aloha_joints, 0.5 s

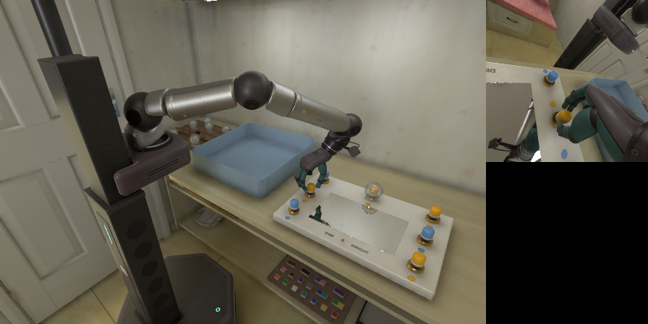R joints 62 79 38 46 -36 101 -173, 392 -414 73, 0 0 -100, -75 66 0, 32, tips 15 23 125, 23 70 125, 6 70 126, -10 40 66, -21 39 59. Torso joints 708. Base. Camera -306 -753 606, 63 60 -49, 66 -75 -5
[1.086, 1.377, 0.659, 0.804, -0.635, 1.769, -3.013, 0.34, 0.015, 0.023, 0.125, 0.023, 0.070, 0.125, 0.006, 0.070, 0.126, -0.010, 0.040, 0.066, -0.021, 0.039, 0.059, 0.708, 0.000, 0.000, 0.000]

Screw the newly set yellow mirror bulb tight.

[1.091, 1.378, 0.665, 0.805, -0.639, 1.770, -3.006, 0.20, 0.015, 0.030, 0.125, 0.023, 0.065, 0.125, 0.006, 0.063, 0.126, -0.010, 0.040, 0.065, -0.021, 0.039, 0.059, 0.708, 0.000, 0.000, 0.000]
